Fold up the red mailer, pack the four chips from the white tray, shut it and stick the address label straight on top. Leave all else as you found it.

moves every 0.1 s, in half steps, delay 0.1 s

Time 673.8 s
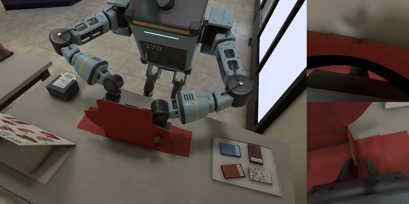C549 R456687379490592463404500526042e401613441 L513690360500600499404500529003e586617372

R499504497500500500495
hold
R499502497500500500495
hold
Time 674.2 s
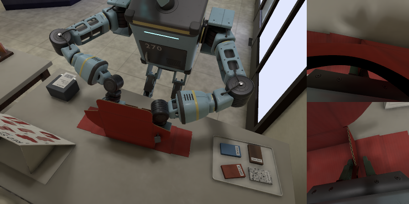C549 R456687379490592462403500526032e401613441 L513690360500600499404500529003e586617372

R501502498501500498495
hold
R499502497502500501495
hold
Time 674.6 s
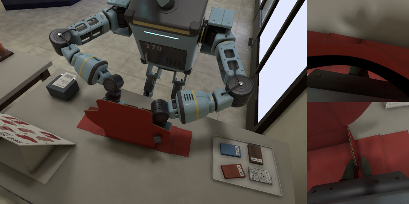C549 R456687379490592462403501526022e401613441 L513690360500600499404500529003e586617372

R499502497500500500495
hold
R499504497500500500497
hold
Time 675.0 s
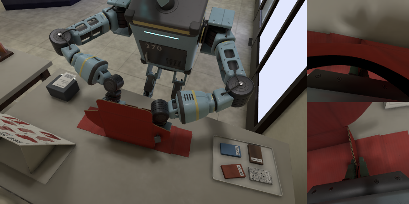C549 R456687379490592462403500526012e401613441 L513690360500600499404500529003e586617372

R499502497500500500497
hold
hold
hold
R499502497
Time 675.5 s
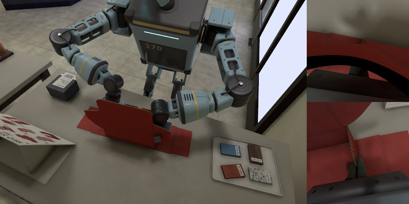C549 R456687379490592462404500526003e401613441 L513690360500600499404500529003e586617372

R499506497
R500510496
R498514495503500499500
R498520495504500500500
R498524495506500500500
R498526495507498498500
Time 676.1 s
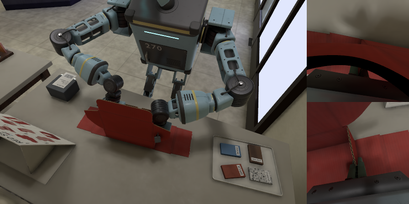C549 R456688379490592463404500527003e401613441 L513690360500600499404500529003e586617372

R497528497
R499528497
R501526498
hold
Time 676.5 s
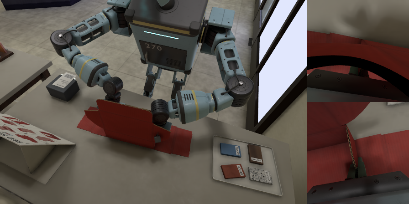C549 R456689379491593465403500526003e402614440 L513690360500600499404500529003e586617372

R498522499
hold
L499522497502500501490
L499510497
L499500497502500501511
L499498497
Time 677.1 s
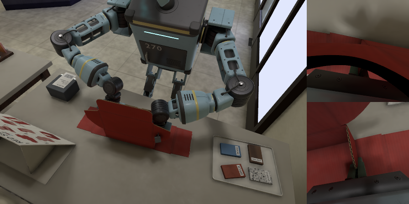C549 R456689379491593465403500526003e402614440 L513690360499600500404500529004e586617372

hold
hold
L498494499
L498462499
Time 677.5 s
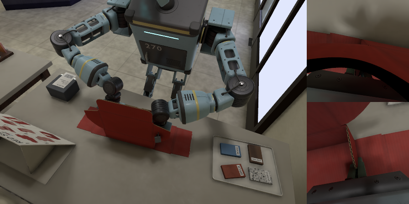C549 R456689379491593465403500526003e402614440 L513689360499600500404499529014e587617372

L501424498
L506406500
L519412501501500498486
L550444494501502498500
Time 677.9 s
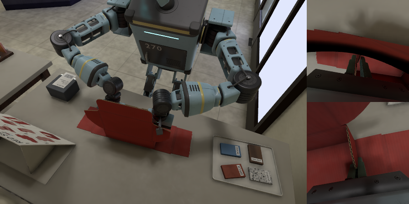C549 R456689379491593465403500526003e402614440 L514673361499600500404499529014e589610371

L580480482e575480510
L596504475500504500500
L596514475
L591526475501504498500
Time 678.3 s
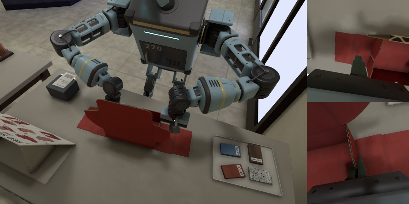C549 R456689379491593465403500526003e402614440 L531668357499600499405499531000e603605373

L589534477
L586540478502502501500
L584546477502504501500
L568564479e541514522
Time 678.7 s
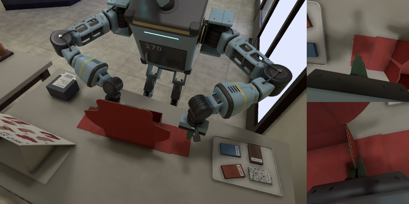C549 R456689379491593465403500526003e402614440 L550675353499600500406499533000e619608379

L547576484500504500500
L523562490
L508538495
L499522497
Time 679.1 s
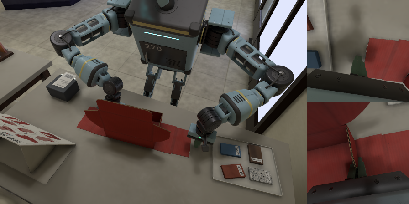C549 R456689379491593465403500526003e402614440 L559688351499600500407499536000e626612383

L498516499
L489508500
L481506504
L474506505500500500500
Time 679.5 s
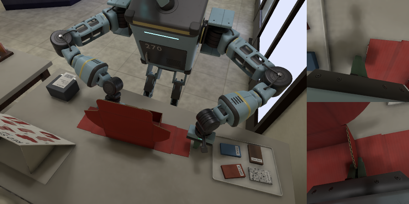C549 R456689379491593465403500526003e402614440 L559690351499600500406500535000e625613383

L476506508
L483506504
hold
hold
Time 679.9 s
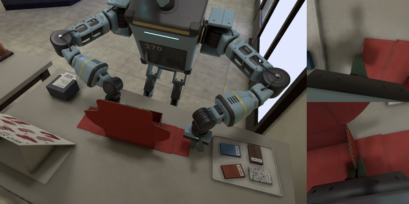C549 R456689379491593465403500526003e402614440 L556690351500600499406500535000e622614381

L489506502
L487506501
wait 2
L489504502
hold
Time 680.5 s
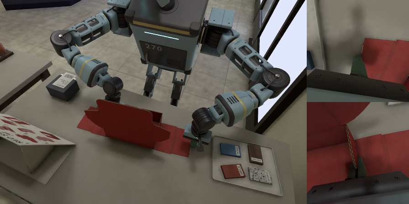C549 R456689379491593465403500526003e402614440 L556690352501600499406501535000e622614381

L491498501
L491492501500500504500
L489484502492502516500
L487476501485502528500
L481470504480504535500
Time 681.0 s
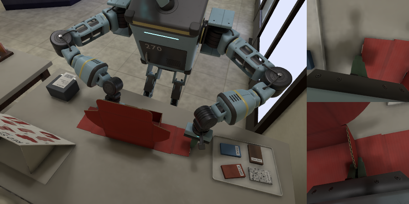C549 R456689379491593465403500526003e402614441 L555688352494600495406496535000e624613382

R500522500 L480468503479504537500
L473470504481500538500
L467470507485496537500
L461474511495494535500
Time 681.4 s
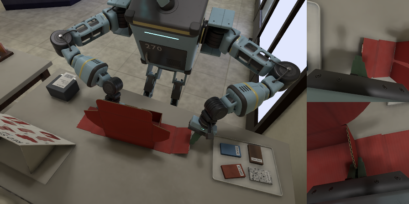C549 R455689379491593465403500526003e402614441 L553682352470593480409479537000e636612391

L458478514502494533500
L452480513504502523500
L457478507500510511520
L463470501499508502500e481488482
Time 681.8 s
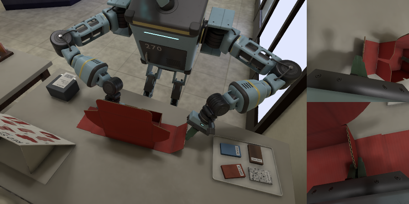C549 R455689379491593465403500526003e402614441 L545676354454586479414463536000e640613394

L470464499500502494539
L464454503498496489500
L454450508497494486531
L442458512497494486500
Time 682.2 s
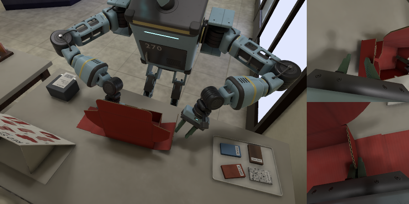C549 R455689379491593465403500526003e402614441 L538668355458588478413468537048e635610389

L434472515497496486525
L431492516498496489500
L436508516498498493500e428498464
L444520512494498498500e444504474
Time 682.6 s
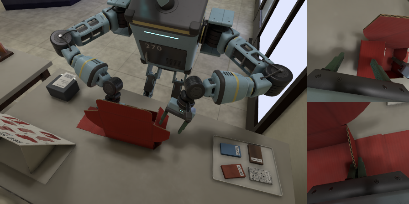C549 R455690379491593465403500526003e402614440 L524663359467591475409476534080e620608380

L451526509493500502500
L463530503493500502500
L474528496491500501480
L476522495491500501500
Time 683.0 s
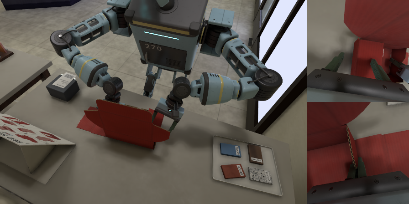C549 R455690379491593465403500526003e402614440 L515668361466589470409477535080e610610375

L474516496494498498469
L474512494496496494500
L479512494497496492500
L488516493497496490500
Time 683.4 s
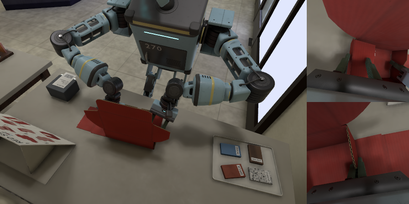C549 R455690379491593465403500526003e402614440 L509670360468588466408481535047e603613374

L497520492496494488500
L500522494495494485500
L500524494496492483495
L501528492496492483500
